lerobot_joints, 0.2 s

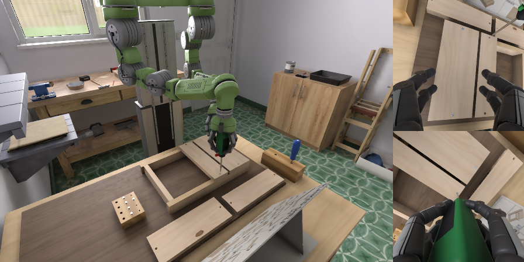R joints -22 4 69 31 46 -129 30, 541 -17 220, 1 0 -100, 80 61 1, 19, tips 20 -16 144, 18 18 146, -18 16 145, -18 -17 145. L joints -11 -63 56 105 31 -83 135, 359 112 157, 43 -21 -88, 12 -95 29, 87, tips 19 51 146, 18 -51 147, -18 -51 147, -18 51 147. Torso joints 835. Base. Camera 1036 -466 700, -72 47 -52, 55 83 -1
{"right_j1.pos": -21.6, "right_j2.pos": 3.8, "right_j3.pos": 68.7, "right_j4.pos": 31.0, "right_j5.pos": 45.9, "right_j6.pos": -128.6, "right_j7.pos": 30.4, "right_grip.pos": 15, "right_thumb_x.pos": 20.3, "right_thumb_y.pos": -16.4, "right_thumb_z.pos": 144.1, "right_index_x.pos": 18.4, "right_index_y.pos": 18.2, "right_index_z.pos": 145.6, "right_middle_x.pos": -18.4, "right_middle_y.pos": 16.4, "right_middle_z.pos": 145.3, "right_ring_x.pos": -18.4, "right_ring_y.pos": -17.0, "right_ring_z.pos": 145.4, "left_j1.pos": -11.3, "left_j2.pos": -63.4, "left_j3.pos": 55.6, "left_j4.pos": 105.4, "left_j5.pos": 31.2, "left_j6.pos": -82.8, "left_j7.pos": 134.9, "left_grip.pos": 69, "left_thumb_x.pos": 18.6, "left_thumb_y.pos": 51.5, "left_thumb_z.pos": 146.4, "left_index_x.pos": 18.4, "left_index_y.pos": -51.5, "left_index_z.pos": 146.9, "left_middle_x.pos": -18.4, "left_middle_y.pos": -51.4, "left_middle_z.pos": 146.9, "left_ring_x.pos": -18.4, "left_ring_y.pos": 50.9, "left_ring_z.pos": 146.6, "t1.pos": 834.5, "forward.pos": 0.0, "left.pos": 0.0, "turn_left.pos": 0.0}

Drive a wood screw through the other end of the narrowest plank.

{"right_j1.pos": -21.7, "right_j2.pos": 3.6, "right_j3.pos": 69.2, "right_j4.pos": 30.9, "right_j5.pos": 46.1, "right_j6.pos": -129.0, "right_j7.pos": 31.0, "right_grip.pos": 3, "right_thumb_x.pos": 18.5, "right_thumb_y.pos": 19.2, "right_thumb_z.pos": 120.5, "right_index_x.pos": 18.4, "right_index_y.pos": -34.9, "right_index_z.pos": 103.5, "right_middle_x.pos": -18.4, "right_middle_y.pos": -34.5, "right_middle_z.pos": 103.2, "right_ring_x.pos": -18.4, "right_ring_y.pos": 34.9, "right_ring_z.pos": 103.3, "left_j1.pos": -11.3, "left_j2.pos": -63.4, "left_j3.pos": 55.4, "left_j4.pos": 105.4, "left_j5.pos": 31.1, "left_j6.pos": -82.5, "left_j7.pos": 134.8, "left_grip.pos": 69, "left_thumb_x.pos": 18.6, "left_thumb_y.pos": 51.7, "left_thumb_z.pos": 146.4, "left_index_x.pos": 18.4, "left_index_y.pos": -51.8, "left_index_z.pos": 146.9, "left_middle_x.pos": -18.4, "left_middle_y.pos": -51.7, "left_middle_z.pos": 146.9, "left_ring_x.pos": -18.4, "left_ring_y.pos": 50.9, "left_ring_z.pos": 146.6, "t1.pos": 835.1, "forward.pos": -0.2, "left.pos": -0.2, "turn_left.pos": 0.0}
